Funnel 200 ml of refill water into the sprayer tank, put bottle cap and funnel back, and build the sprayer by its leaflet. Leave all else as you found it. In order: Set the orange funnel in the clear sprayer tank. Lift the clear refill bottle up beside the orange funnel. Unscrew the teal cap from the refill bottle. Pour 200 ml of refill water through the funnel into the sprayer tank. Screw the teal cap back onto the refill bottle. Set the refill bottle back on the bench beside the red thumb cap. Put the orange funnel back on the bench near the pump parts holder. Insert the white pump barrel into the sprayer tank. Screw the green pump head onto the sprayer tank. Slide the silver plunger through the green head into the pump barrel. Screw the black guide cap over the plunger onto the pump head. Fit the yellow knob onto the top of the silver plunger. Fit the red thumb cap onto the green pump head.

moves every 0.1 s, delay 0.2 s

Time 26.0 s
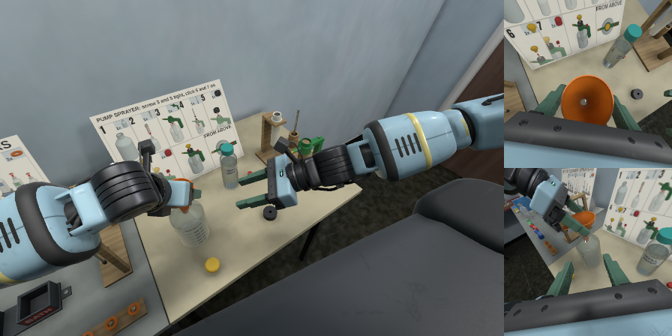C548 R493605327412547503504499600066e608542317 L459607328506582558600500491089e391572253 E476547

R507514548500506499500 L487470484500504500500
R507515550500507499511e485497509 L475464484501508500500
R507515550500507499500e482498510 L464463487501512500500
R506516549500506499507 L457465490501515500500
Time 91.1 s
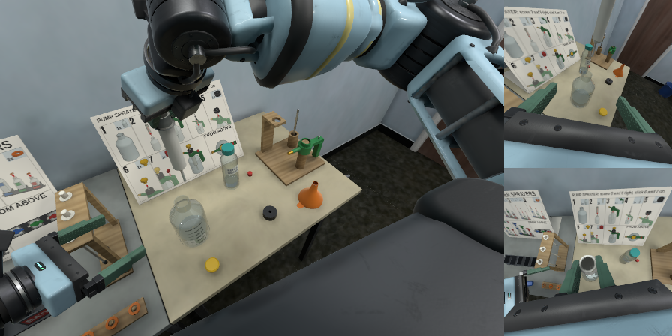C548 R458561328452579538562500579028e556527330 L440596297550540577584500446110e363538207 E476547

R498512496
L500500500
hold
hold
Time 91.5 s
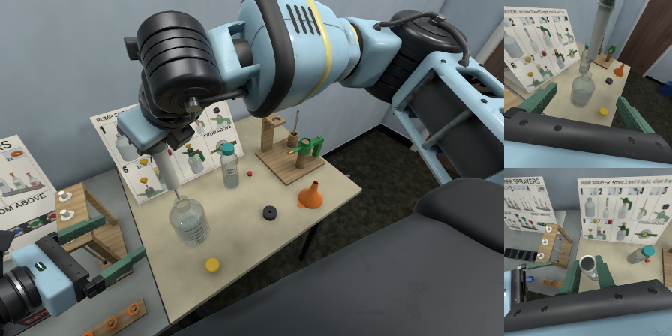C548 R456566325451579536559500580028e555530330 L440595297549541577584501446110e363538207 E476547

R500510503
R499522505499500499500
R499534504
R499541502
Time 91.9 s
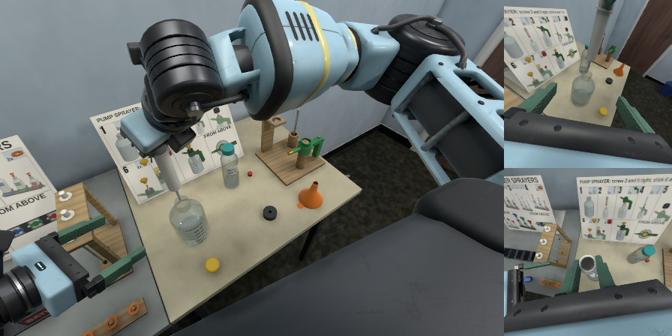C548 R456571326452580536560500580028e555533331 L440595297549541577584501446110e363538207 E476547

R500547500e500524502
R500547500e500523501
R500547500e500526500
R500544501e499526499
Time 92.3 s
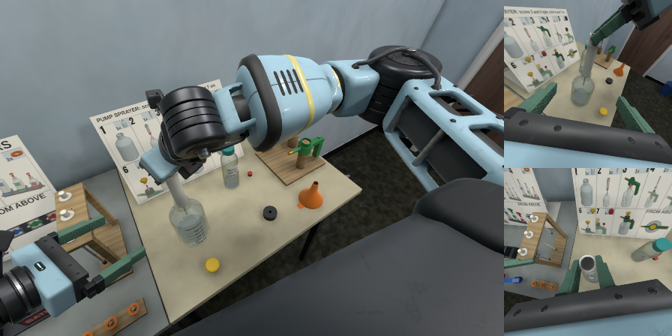C548 R456591326452580535560501580028e555543331 L440595297549541577584501446110e363538207 E476547

R500537501e499521499
R500527500
R500518500
R500512500
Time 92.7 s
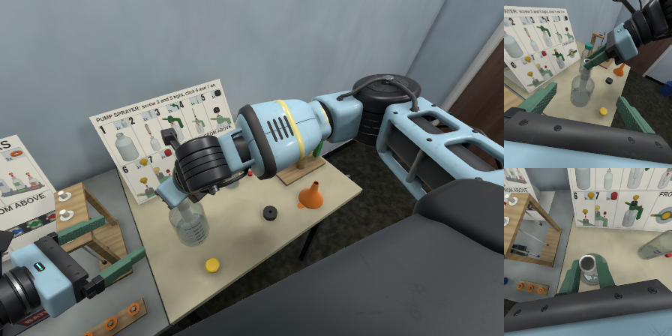C547 R455609326451580535559501581028e554553332 L440596297549541577585501447110e364538206 E476547

R500506500
hold
hold
hold
